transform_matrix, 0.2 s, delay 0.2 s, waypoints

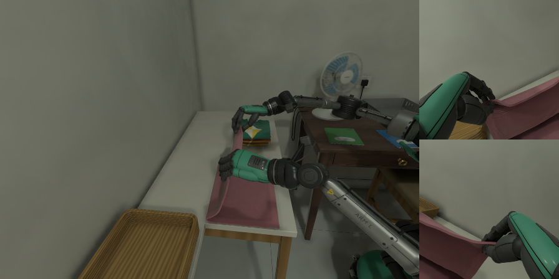R 798 -186 187, 55 29 -78, 81 6 59, 0, tips 14 39 125, 22 50 125, 5 50 126, -12 47 122, -27 48 109. L 796 70 188, 51 -42 -75, -80 9 -59, 1, tips 15 -46 121, 22 -62 126, 4 -63 125, -13 -57 122, -27 -59 110. Base. Camera 744 539 553, 20 -85 -48, -98 -18 -9
right matrix: -0.217 0.808 0.548 0.798 0.955 0.059 0.292 -0.186 0.204 0.586 -0.784 0.187; gripper: 0.000; thumb: 0.014 0.039 0.125; index: 0.022 0.050 0.125; middle: 0.005 0.050 0.126; ring: -0.012 0.047 0.122; little: -0.027 0.048 0.109
left matrix: -0.314 -0.802 0.508 0.796 -0.903 0.087 -0.420 0.070 0.293 -0.591 -0.752 0.188; gripper: 0.001; thumb: 0.015 -0.046 0.121; index: 0.022 -0.062 0.126; middle: 0.004 -0.063 0.125; ring: -0.013 -0.057 0.122; little: -0.027 -0.059 0.110
base: 0.000 0.000 0.000

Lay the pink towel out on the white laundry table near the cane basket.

right matrix: -0.212 0.803 0.558 0.782 0.956 0.051 0.290 -0.186 0.204 0.594 -0.778 0.173; thumb: 0.019 0.073 0.109; index: 0.019 0.032 0.117; middle: 0.005 0.040 0.121
left matrix: -0.307 -0.803 0.511 0.780 -0.906 0.082 -0.416 0.073 0.293 -0.590 -0.752 0.174; gripper: 0.000; thumb: 0.019 -0.065 0.111; index: 0.020 -0.045 0.120; middle: 0.005 -0.055 0.122; ring: -0.013 -0.058 0.122; little: -0.027 -0.060 0.110
